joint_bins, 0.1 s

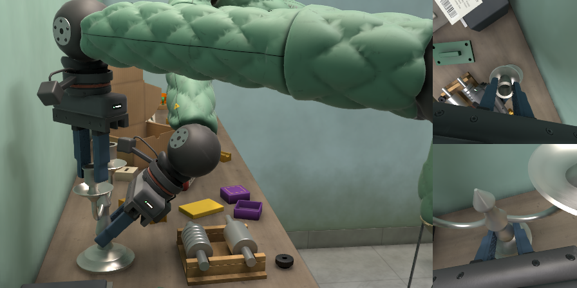R joints -56 142 41 118 52 -67 117, 810 -257 51, 65 -31 -69, -43 -90 0, 30. L joints 103 4 -94 71 -77 91 -89, 842 -206 183, 0 0 -100, 42 -91 0, 26. Torso joints 506. Base. Camera 1060 518 436, -50 -82 -27, -86 51 2

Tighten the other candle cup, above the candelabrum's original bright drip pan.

128 128 128 128 128 128 128 104 128 128 128 128 128 128 128 97 128 128 128 128
